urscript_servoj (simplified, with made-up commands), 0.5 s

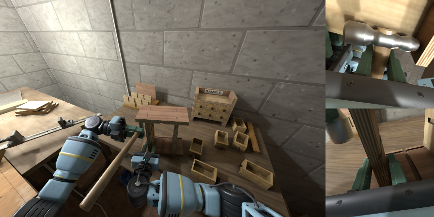R joints 69 3 -81 92 -41 -93 -94, 553 30 875, 98 -17 -12, -17 -99 -1, 30. L joints 67 15 -19 76 113 -91 -159, 532 65 978, -25 -97 -5, 1 -5 100, 24. Torso joints 407. Base. Head -4 35. Camera 202 -6 1330, 82 -6 -57, -7 -100 0
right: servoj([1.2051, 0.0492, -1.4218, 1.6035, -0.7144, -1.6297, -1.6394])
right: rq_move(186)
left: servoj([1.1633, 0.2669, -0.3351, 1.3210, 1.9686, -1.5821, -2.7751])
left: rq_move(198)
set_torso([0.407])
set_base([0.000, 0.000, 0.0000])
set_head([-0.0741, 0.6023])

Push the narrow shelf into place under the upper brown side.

right: servoj([1.1997, 0.0495, -1.4011, 1.6264, -0.7606, -1.6235, -1.5526])
left: servoj([1.1633, 0.2672, -0.3350, 1.3233, 1.9697, -1.5812, -2.7719])
left: rq_move(255)
set_head([-0.0712, 0.6023])
